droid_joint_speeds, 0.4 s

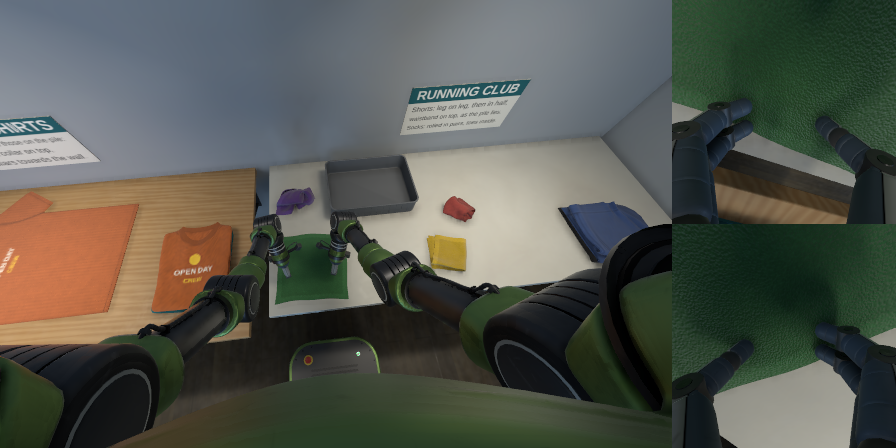R joints -17 24 38 23 -92 34, 468 -57 819, 2 -1 -100, 92 -38 3, 59, tips 0 -38 145, 12 38 147, -12 38 147. L joints -6 22 40 14 -98 20, 478 155 819, 2 1 -100, -95 -30 -2, 60, tips 0 39 145, 12 -38 147, -12 -38 147. Torso joints 828. Base. Camera 98 -7 1816, 48 -5 -87, -11 -99 0

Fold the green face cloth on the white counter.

[0.00, -0.01, 0.01, 0.00, 0.00, 0.00, 0.76, 0.000, 0.041, -0.009, 0.000, -0.030, -0.005, 0.000, -0.030, -0.005, 0.00, 0.00, 0.00, 0.00, 0.00, 0.00, 0.82, 0.000, -0.050, -0.010, 0.000, 0.041, -0.008, 0.000, 0.042, -0.009, 0.000, 0.000, 0.000, 0.000]
